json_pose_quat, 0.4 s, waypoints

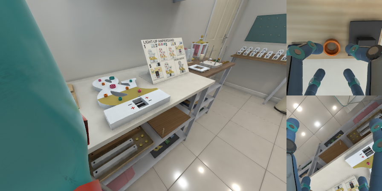R 350 47 383, 0 0 -100, 0 100 0, 126, tips 0 -73 123, 72 0 123, 0 72 123, -72 0 123. L 6 574 68, 0 1 -100, 74 67 1, 50, tips 0 32 123, 32 0 123, 0 -31 123, -31 0 123. Base. Head 52 34. Camera 130 69 319, 51 65 -56, 78 -62 0
{"right": {"position": [0.350, 0.047, 0.383], "rotation": [0.001, 0.000, -1.000, 0.000], "gripper": 0.126, "thumb": [0.000, -0.073, 0.123], "index": [0.072, 0.000, 0.123], "middle": [0.000, 0.072, 0.123], "ring": [-0.072, 0.000, 0.123]}, "left": {"position": [0.006, 0.574, 0.068], "rotation": [0.001, 0.406, 0.914, 0.004], "gripper": 0.050, "thumb": [0.000, 0.032, 0.123], "index": [0.032, 0.000, 0.123], "middle": [0.000, -0.031, 0.123], "ring": [-0.031, 0.000, 0.123]}, "base": [0.000, 0.000, 0.000], "head": [0.900, 0.600]}

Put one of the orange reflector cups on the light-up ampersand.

{"left": {"position": [-0.001, 0.573, 0.064], "rotation": [-0.001, 0.401, 0.916, 0.002], "gripper": 0.049, "thumb": [0.000, 0.031, 0.124]}, "head": [0.898, 0.597]}
